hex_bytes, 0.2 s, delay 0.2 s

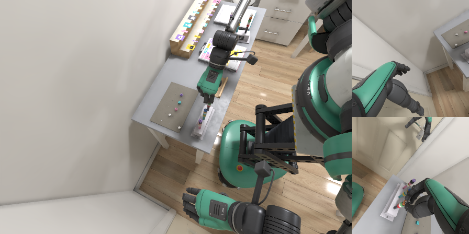R 87 575 325, 0 100 0, -46 0 -89, 4, tips 15 37 124, 24 57 125, 7 54 125, -10 41 57, -21 41 52. L 43 521 -37, 0 100 0, 98 0 -22, 96, tips 15 12 123, 21 -106 124, 4 -106 125, -13 -107 122, -28 -104 102. Base. Camera 1537, -9 92 39, 100 10 0

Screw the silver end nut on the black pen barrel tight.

8097F98047FE80ABA7FEA8008008008008008008008008008058157F8800800800800800800800800800000800800800800800800800800800800800800800800800800800800
